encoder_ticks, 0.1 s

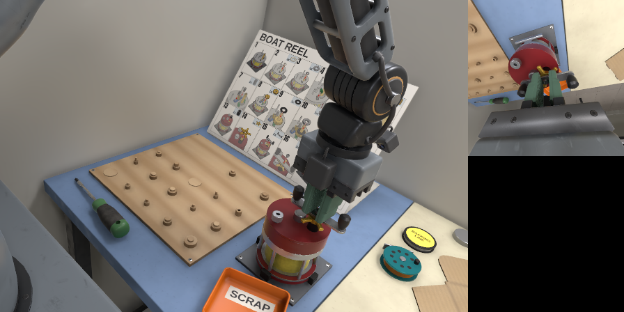R joints 18 34 106 0 40 169, 485 -142 135, 0 0 -100, -12 -99 0, 14. Torso joints 519. Base. Camera 58 -277 455, 70 49 -52, 64 -75 15
2258,2432,3254,2046,2508,3966,14,519,0,0,2048

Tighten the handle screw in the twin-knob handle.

2257,2426,3255,2046,2513,3967,14,519,0,0,2048
